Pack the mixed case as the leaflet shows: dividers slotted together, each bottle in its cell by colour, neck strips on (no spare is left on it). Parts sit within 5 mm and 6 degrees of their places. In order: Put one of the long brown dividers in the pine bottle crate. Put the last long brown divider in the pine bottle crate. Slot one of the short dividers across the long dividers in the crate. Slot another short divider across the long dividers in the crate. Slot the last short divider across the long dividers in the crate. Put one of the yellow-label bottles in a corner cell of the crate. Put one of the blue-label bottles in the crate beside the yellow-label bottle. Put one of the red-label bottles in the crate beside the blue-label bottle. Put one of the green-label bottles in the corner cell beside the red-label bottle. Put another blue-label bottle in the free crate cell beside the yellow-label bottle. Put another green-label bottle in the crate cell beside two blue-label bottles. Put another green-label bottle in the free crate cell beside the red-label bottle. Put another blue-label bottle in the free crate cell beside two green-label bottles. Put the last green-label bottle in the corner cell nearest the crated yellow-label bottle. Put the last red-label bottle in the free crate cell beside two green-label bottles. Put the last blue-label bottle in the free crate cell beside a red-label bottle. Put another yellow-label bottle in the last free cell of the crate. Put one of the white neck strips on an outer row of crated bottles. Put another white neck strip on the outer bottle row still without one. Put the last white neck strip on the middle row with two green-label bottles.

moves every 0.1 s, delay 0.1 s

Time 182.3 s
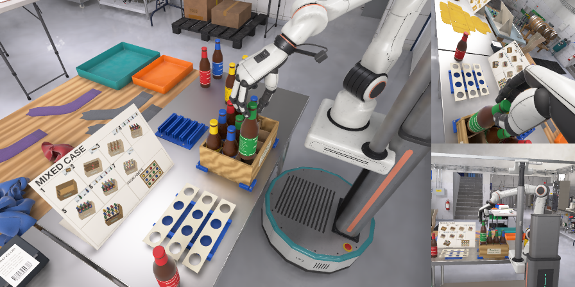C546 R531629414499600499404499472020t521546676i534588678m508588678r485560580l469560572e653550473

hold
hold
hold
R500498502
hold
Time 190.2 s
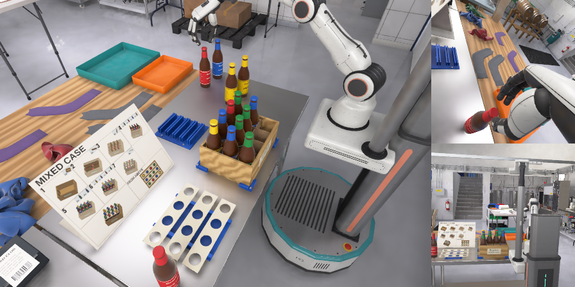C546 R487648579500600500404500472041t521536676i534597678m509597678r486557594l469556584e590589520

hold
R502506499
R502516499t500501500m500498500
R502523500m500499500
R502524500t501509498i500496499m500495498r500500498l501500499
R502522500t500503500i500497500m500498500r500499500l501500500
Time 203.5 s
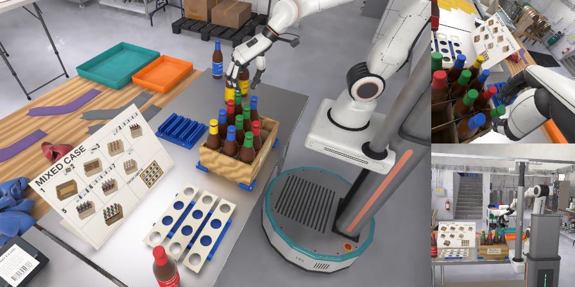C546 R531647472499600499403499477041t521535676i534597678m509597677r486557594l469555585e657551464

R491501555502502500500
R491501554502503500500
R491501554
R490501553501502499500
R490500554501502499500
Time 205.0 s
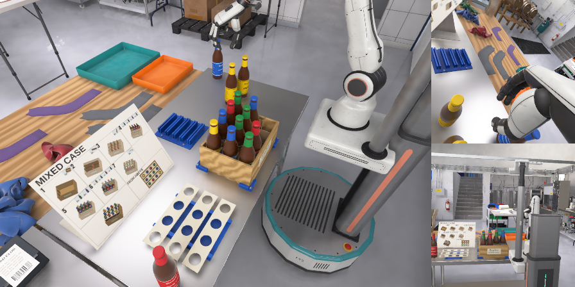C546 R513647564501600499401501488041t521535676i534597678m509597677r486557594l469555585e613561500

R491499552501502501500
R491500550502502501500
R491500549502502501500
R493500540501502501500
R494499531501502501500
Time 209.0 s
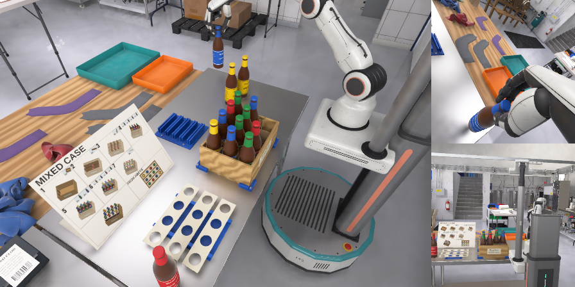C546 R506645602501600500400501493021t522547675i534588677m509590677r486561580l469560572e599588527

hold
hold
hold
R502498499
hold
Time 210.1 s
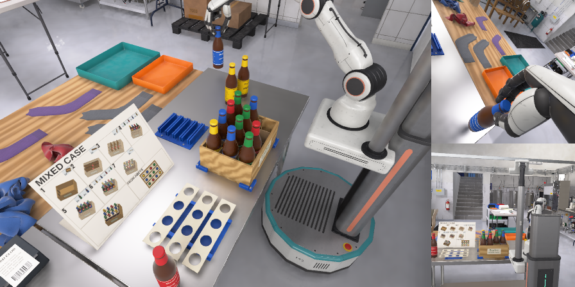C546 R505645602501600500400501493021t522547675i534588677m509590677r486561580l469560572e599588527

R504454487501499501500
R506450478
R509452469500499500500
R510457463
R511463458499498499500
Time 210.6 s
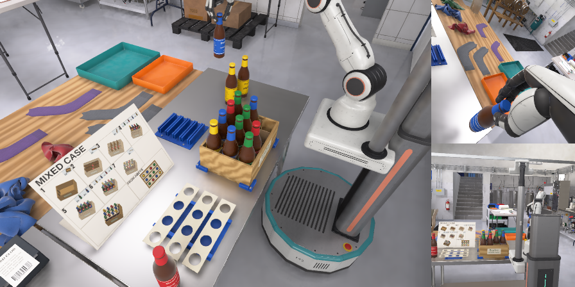C546 R507626595500600501400500492021t522547675i534588677m509590677r486561580l469560572e602579520

R512468454
R514473452499498500500
R514476450499497500500
R514479448
R514482447499498499500
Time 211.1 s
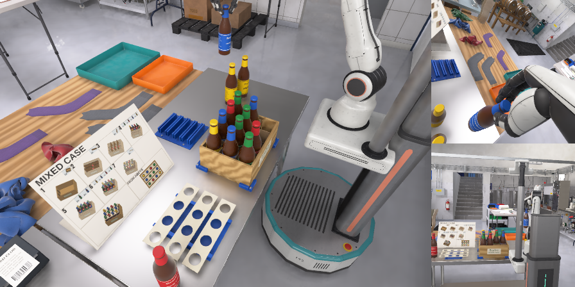C546 R515608569500600500401500489021t522547675i534588677m509590677r486561580l469560572e614561501

R515485447499497499500
R515487447
R515488447499498500500
R514490447499497500500
R515491446
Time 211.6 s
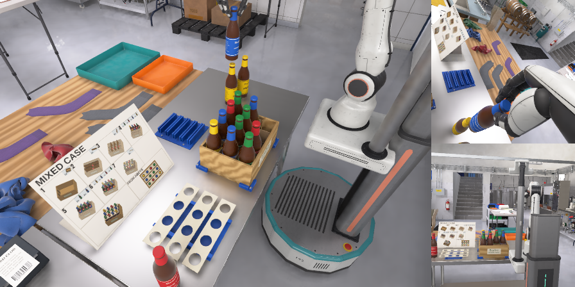C546 R523601540499600501401500485021t522547675i534588677m509590677r486561580l469560572e629551480

R515491446499498499500
R515491446499497499500
R515492446499497500500
R515493446499498500500
R515492447499498500500
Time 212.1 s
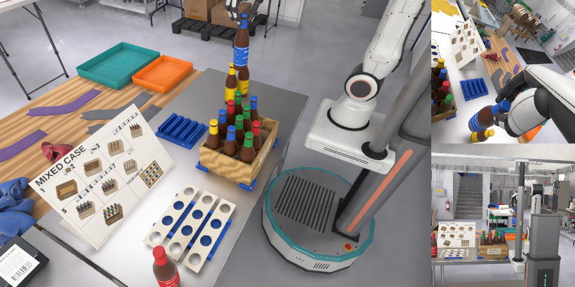C546 R530598510499600501402500481021t522547675i534588677m509590677r486561580l469560572e647550465

R515492446498497500500
R515493447
R515494448499498499500
R515495447499497500500
R514499447499497500500
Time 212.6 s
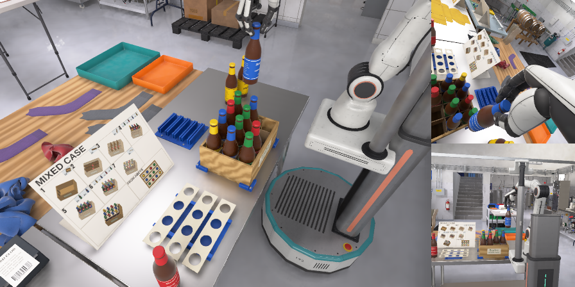C546 R539596481499600501403500478021t522547675i534588677m509590677r486561580l469560572e665553460

R514503447499498500500
R514510449498498500500
R513517453498497500500
R510528461
R507538472
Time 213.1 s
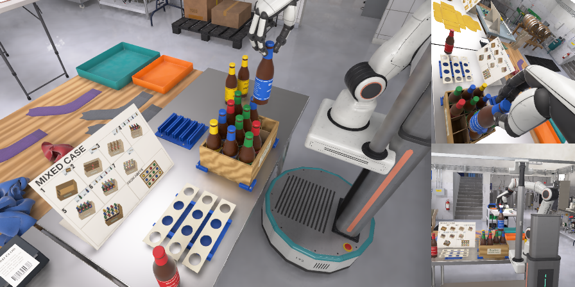C546 R546601452499600500404500473021t522547675i534588677m509590677r486561580l469560572e678557469

R504547485499499501500
R502550495
R500542500
R500533501499500500500
R500517502
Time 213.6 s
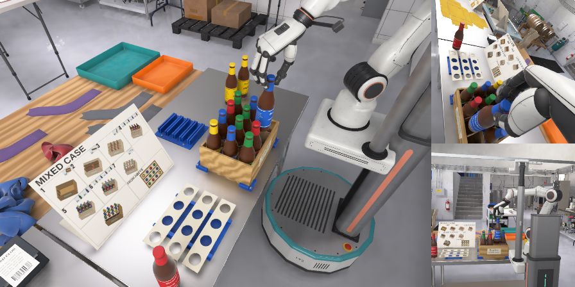C546 R548625444499600500404499472021t522547675i534588677m509590677r486561580l469560572e680558474

hold
hold
hold
hold
hold
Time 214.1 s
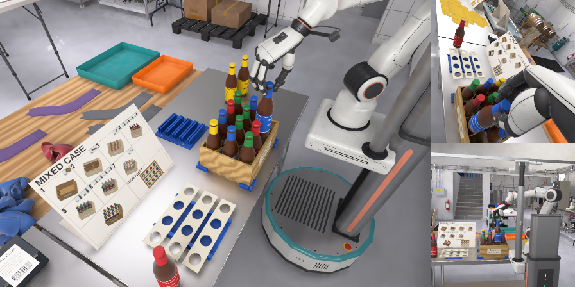C546 R548630444499600500404499472021t522547675i534588677m509590677r486561580l469560572e680558473

R500498502
R499498503
hold
hold
hold
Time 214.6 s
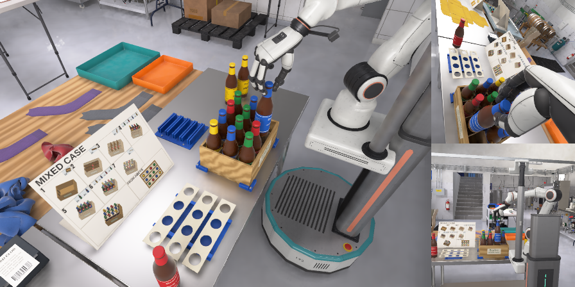C546 R548630444499600500404499472021t522547675i534588677m509590677r486561580l469560572e680558473

R500504501
R499510501
R499514501
R500515501
R501521501
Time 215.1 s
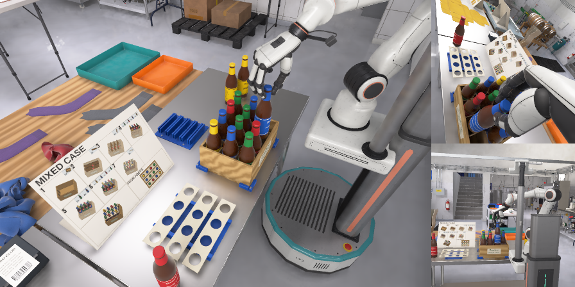C546 R547635444499600500404499472021t522547675i534588677m509590677r486561580l469560572e679558473

R501528501
R501534501t503526491m500484493
R501537500
R501532500
R501526501
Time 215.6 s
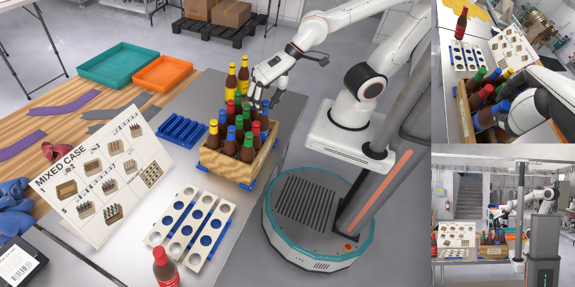C546 R548652444500600500404500472021t522547675i534588677m509589677r486561580l469560572e675556472

R500517501
R500511501
R501505501
hold
hold
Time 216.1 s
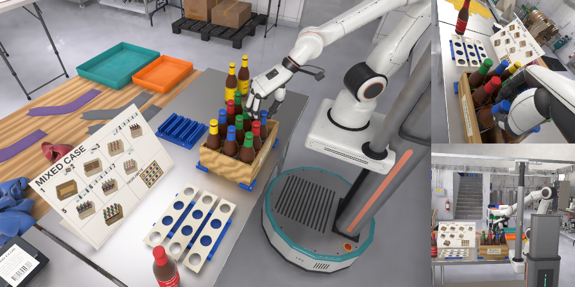C546 R547661444499600500404499472021t522546675i534587677m509589677r486561580l469560572e671554472

hold
R500501501t501514496i498493498m499492497
Rt500499500i500499500m500499500
Ri500501500m500501500
Rt500499500i500502500m501502500
Rt500499500i500502500m500502500
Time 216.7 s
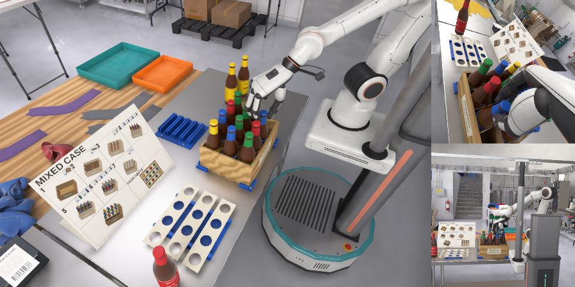C546 R547661444499600499404499472024t522544675i534589678m509591678r486561580l469560572e671554472

Rt500498500i500503500m500502500
R501500500t500497500m500502500
Rt500498500m500502499
R501492501t500495500i500504500m500504499r500499502l500499502
R500480501t500495501i500505500m500505500r500500505l501497507
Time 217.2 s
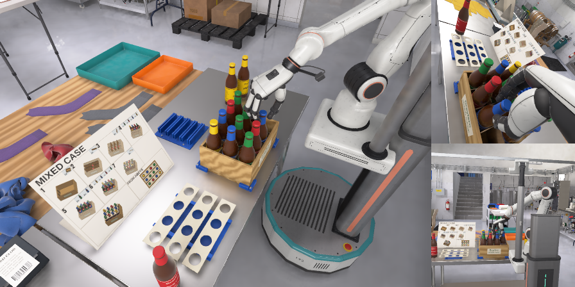C546 R548662444499600500404499472031t522542675i534592678m509595677r486561580l469560572e671554472

R499471502t500495501r500499506l501498505
R499468504m500501501r500499504l501498507
R497474512500497499500i499501500m500499500r500496506l501499506
R494485523500493499500r500497505l501499505
R492494531500491499500t499499500r500498505
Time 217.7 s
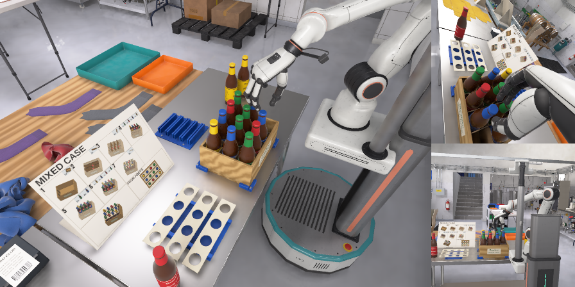C546 R547648448499600500405499469041t522536676i534597678m509598678r486558589l469556582e676556471

R491498536500490500500r500500503l501500501
R489500540500489500500r500500503
R489502543500488500500
R488502548501487499500
R487502550501486499500
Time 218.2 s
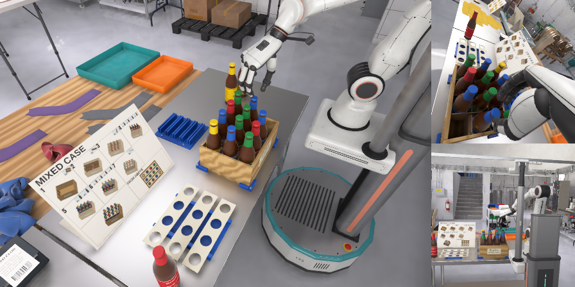C546 R541647469499600498414498449041t521535676i533598678m509598677r486557593l470556584e663552462

R486502552501486500500
R487503550501486499500
R488502550501486499500
R487502551501486499500
R488502550501486499500
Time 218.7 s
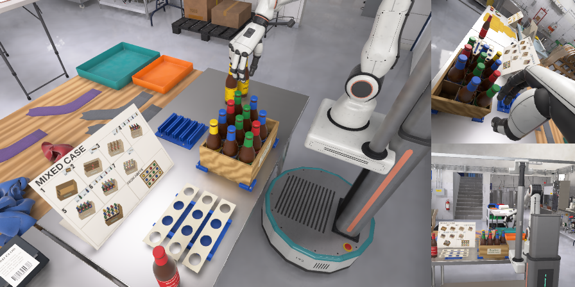C546 R533647496499600498431498428041t521535676i533598678m509598677r486557594l470556584e637550471

R488503549502485499500
R488503549502485499500
R487502550501486499500
R487502549501486499500
R489502544502487499500
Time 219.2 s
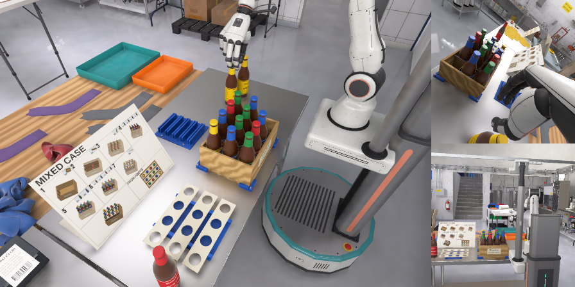C546 R527648521500600498451498413041t521535676i533598678m509598677r486557594l470556584e615557491

R492502535502490499500
R495501522501494500500
R498500509501497500500
hold
hold
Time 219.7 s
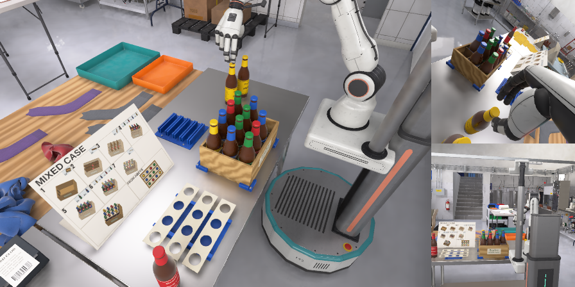C546 R522649538500600498466498406041t521535676i533598678m509598677r486557594l470556584e603567504

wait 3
R501499499
hold
R501499499
hold
hold
R501508500501500500500
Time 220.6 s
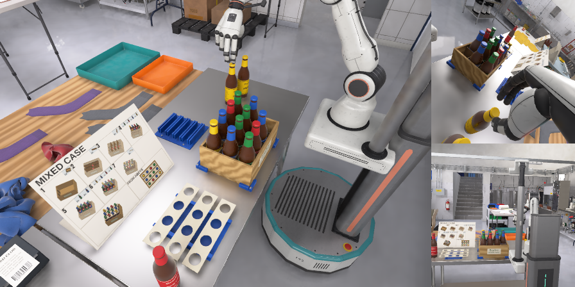C546 R522649537500600499466499406041t521535676i533598678m509598677r486557594l470556584e603567503

R501517500502499500500t500502500i500499500m500498500
R501522500t500504500i500496500m500496500
R501523500500500500500
R501521499t500502500i500501500m499500500
R501516499t501509498i500497499m499497499r500501497l500500498
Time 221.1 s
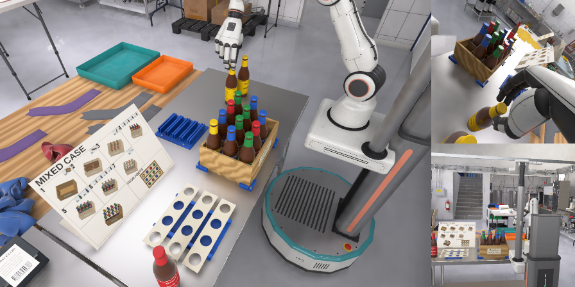C546 R522658538501600500466501406035t521539676i533594678m509595677r486557594l470556584e602568504

R501508499t500501500i500499500m500499500r500501500l500499500
R501502500t500506499i500496500m500496500r500500498l500500498
Rt501509498i499495499m500495499r500500496l501501496
Rt500499501i500498501m500498501r500500501l500500501
Rt500495502i501501501m500501501
